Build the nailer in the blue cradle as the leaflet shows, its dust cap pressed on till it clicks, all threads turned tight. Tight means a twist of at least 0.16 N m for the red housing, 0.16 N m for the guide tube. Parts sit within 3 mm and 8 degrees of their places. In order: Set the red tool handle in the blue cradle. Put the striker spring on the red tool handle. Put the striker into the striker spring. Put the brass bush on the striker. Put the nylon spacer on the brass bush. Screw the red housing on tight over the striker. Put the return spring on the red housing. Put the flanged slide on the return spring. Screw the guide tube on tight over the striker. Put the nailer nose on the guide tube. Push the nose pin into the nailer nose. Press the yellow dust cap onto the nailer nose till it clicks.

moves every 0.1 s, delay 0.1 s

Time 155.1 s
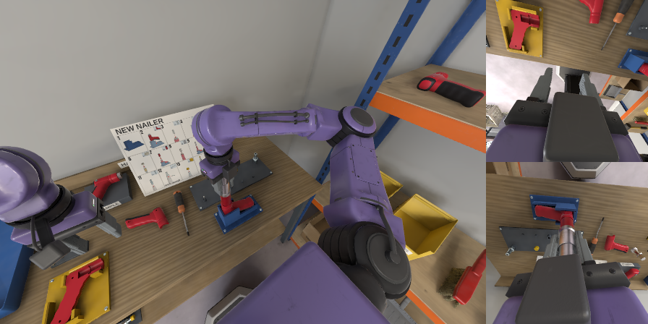C546 R487603321500600500431500428032e568560337 L422595281498600501585501552055e389532204 E466546

R500500500500546500500
R500500499500564500500e503484495
R500500499500570500500
R500500499500572500500
R500500500500572500500e502482493
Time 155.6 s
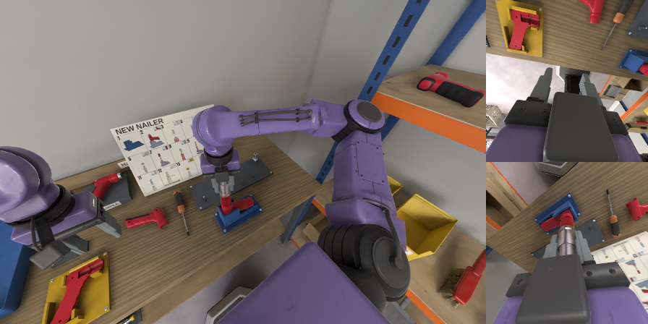C546 R487603321500600500400500493032e569555335 L422595281498600501585501552055e389532204 E466546

R500500500500572500500
R499500500500572500500e501484493
R499500500500572500500
R499500500500573500500
R500500500500573500500e501480490
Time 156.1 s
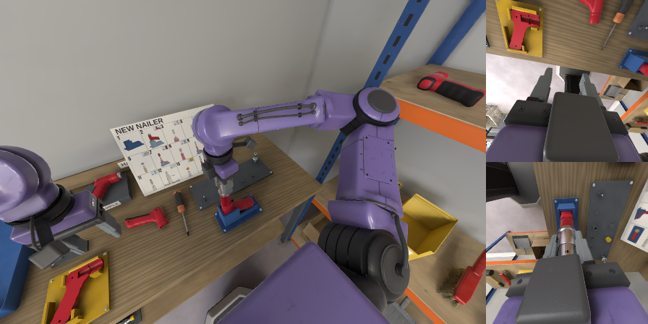C546 R487602321500600500446500584032e570547332 L422595281498600501586501552055e389532204 E466546

R500500500500572501500
R500500500500572501500e500481489
R499500500500572500500
R499500500500572500500e498478487
R499500500500572500500
